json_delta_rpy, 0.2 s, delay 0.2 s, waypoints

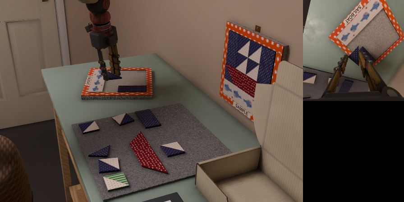R 539 332 107, 13 8 -99, 86 49 15, 39. Base. Camera 271 -937 653, 29 84 -46, 95 -32 0

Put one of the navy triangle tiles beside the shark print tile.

{"arm": {"position": {"x": -9.5, "y": 28.5, "z": -44.0}, "rotation": {"roll": -8.3, "pitch": 13.4, "yaw": -4.0}, "grip": 0.27}}
